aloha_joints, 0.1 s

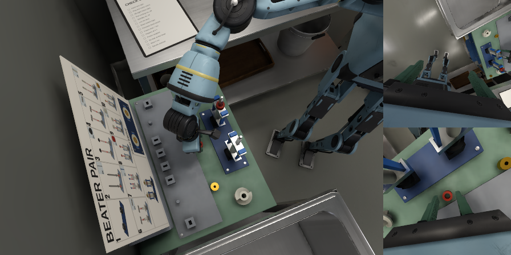R joints 76 68 -96 65 109 -67 -122, 398 -546 821, -10 24 -97, 93 36 0, 41. L joints 118 0 -71 85 -74 110 -90, 361 -61 1254, 0 0 -100, 0 -100 0, 110. Torso joints 503. Base. Camera 623 -480 1629, -31 -13 -94, -34 94 -1
[2.058, 0.002, -1.238, 1.478, -1.291, 1.921, -1.567, 1.00, 1.329, 1.184, -1.680, 1.128, 1.905, -1.163, -2.125, 0.37, 0.503, 0.000, 0.000, 0.000]

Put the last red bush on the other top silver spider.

[2.059, 0.001, -1.237, 1.478, -1.291, 1.921, -1.568, 1.00, 1.329, 1.185, -1.679, 1.129, 1.903, -1.161, -2.123, 0.37, 0.503, 0.000, 0.000, 0.000]
